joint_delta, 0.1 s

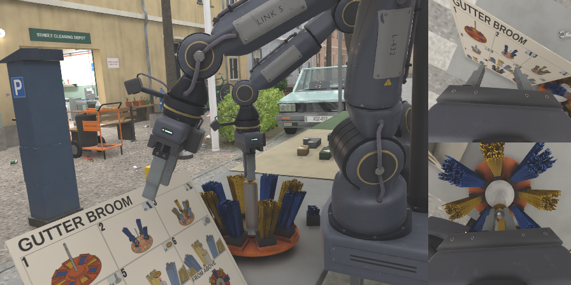R joints -71 49 -44 100 19 55 -21, 377 51 207, 0 0 -100, 69 -72 0, 18. L joints 28 -9 -7 114 -15 41 -9, 346 462 303, 37 15 -92, 37 -93 0, 66. Torso joints 570. Base. Camera -47 905 473, 52 -84 -18, -85 -52 -6

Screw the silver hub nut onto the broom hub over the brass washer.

R462535431501571517753491 L500500500500500500501500 B500500500
